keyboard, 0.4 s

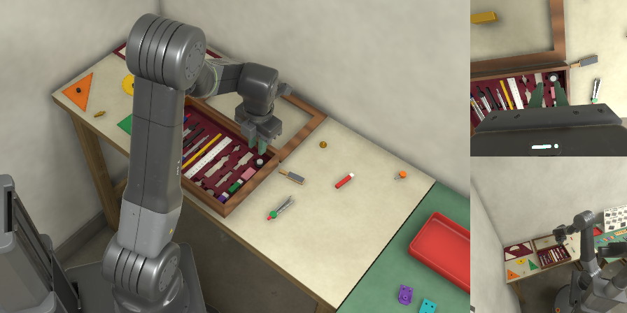R 60 1073 856, 1 100 2, 73 0 -68, 22. Base. Camera 1148, 0 79 61, 100 0 0

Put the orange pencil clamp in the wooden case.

> d110 r3 s11 i1 e2 l1 z11
